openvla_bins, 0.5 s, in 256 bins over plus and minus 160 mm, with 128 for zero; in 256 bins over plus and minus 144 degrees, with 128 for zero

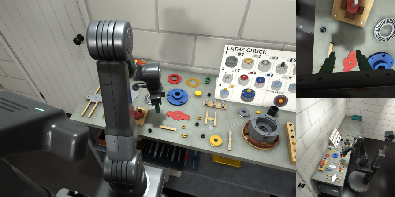R 46 38 1049, 13 66 74, -6 -74 67, 50. Base. Camera 921, -7 -66 -75

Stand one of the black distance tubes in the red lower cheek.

220 147 115 128 126 130 79 128 128 128
